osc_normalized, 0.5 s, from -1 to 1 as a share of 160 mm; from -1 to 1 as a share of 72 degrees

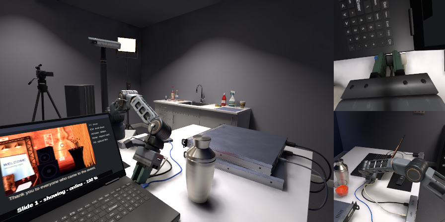R 313 -597 956, -37 -42 -83, -73 68 -2, 19. Camera 385 -1117 1293, 4 98 -18, 100 -3 3

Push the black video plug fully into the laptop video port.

[0.034, 0.008, 0.007, -0.001, -0.002, 0.000, 0.28]
